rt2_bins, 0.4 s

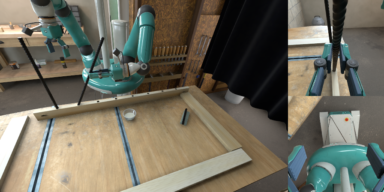R 437 38 254, 0 0 -100, 0 -100 0, 96. L 456 256 215, 64 -77 -8, -77 -64 -4, 12. Camera 830 672 514, -72 -30 -62, -43 90 6

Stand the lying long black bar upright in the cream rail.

0 128 128 128 128 128 128 0 152 103 139 164 164 132 255
